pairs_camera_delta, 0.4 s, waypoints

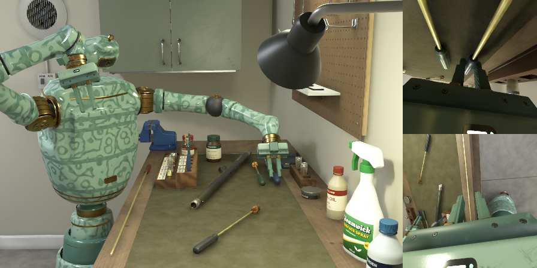R -335 -80 1276, 28 96 -6, -96 28 -7, 24. L 271 150 1586, 2 88 -48, 100 -3 -1, 19. Base. Camera 1397, -1 -98 -20

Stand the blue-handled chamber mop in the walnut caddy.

R: position x=+0 y=-1 z=+0 rotation rx=-0.2 ry=+0.1 rz=-0.2 | L: position x=-27 y=-57 z=-3 rotation rx=+6.8 ry=+7.8 rz=-4.8 grip=-19 | base forward=+0 left=+0 turn_left=+0.0
